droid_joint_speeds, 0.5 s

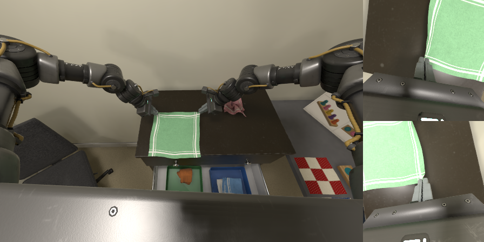R joints 91 24 -124 91 -25 5 -118, 569 -83 466, 12 51 -85, 98 6 17, 1. L joints 91 32 -123 99 -33 -4 -115, 554 160 456, 18 -37 -91, -98 -6 -17, 2. Torso joints 932. Base. Camera 120 3 1052, 54 2 -84, 4 -100 0

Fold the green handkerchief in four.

[-0.14, -0.15, -0.01, -0.47, 0.10, 0.15, -0.18, 1.00, -0.13, -0.12, 0.00, -0.44, 0.13, 0.12, -0.23, 1.00, 0.000, 0.000, 0.000, 0.000]
